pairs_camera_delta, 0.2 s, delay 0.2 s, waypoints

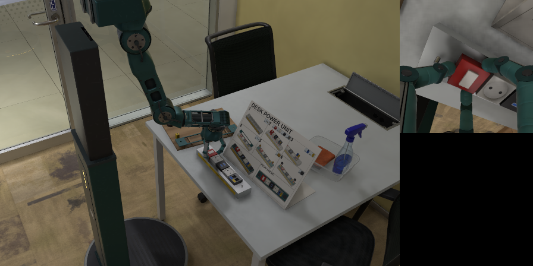R 50 90 1943, -2 79 61, 54 52 -66, 44, tips 0 -25 150, 29 16 151, -29 16 152. Base. Camera 1323, 2 -78 -62

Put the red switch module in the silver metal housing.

position x=+1 y=-24 z=-19 rotation rx=+0.1 ry=+0.4 rz=+0.3 grip=+3 thumb thumb_x=+0 thumb_y=-5 thumb_z=+1 index index_x=+1 index_y=+0 index_z=+0 middle middle_x=-2 middle_y=+1 middle_z=+0 | base forward=+0 left=+0 turn_left=+0.0
